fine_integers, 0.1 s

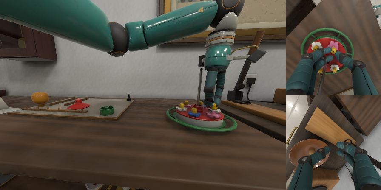R 694 -243 160, 25 31 -92, 37 85 39, 15, tips 0 -17 145, 12 16 147, -12 16 147. L 509 20 79, 0 1 -100, -97 24 0, 5, tips 0 12 146, 12 -13 147, -12 -7 146. Base. Head 31 10. Camera 172 48 145, 84 51 -17, 52 -85 0
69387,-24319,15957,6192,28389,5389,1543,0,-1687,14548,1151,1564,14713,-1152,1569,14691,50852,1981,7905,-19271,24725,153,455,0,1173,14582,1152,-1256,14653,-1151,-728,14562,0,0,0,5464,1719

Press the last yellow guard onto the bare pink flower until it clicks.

69386,-24315,15960,6192,28390,5390,1527,0,-1672,14547,1152,1574,14708,-1152,1579,14687,50860,1970,7855,-18828,25081,-52,202,0,1022,14482,1152,-915,14559,-1152,-917,14558,17,0,0,5443,1719
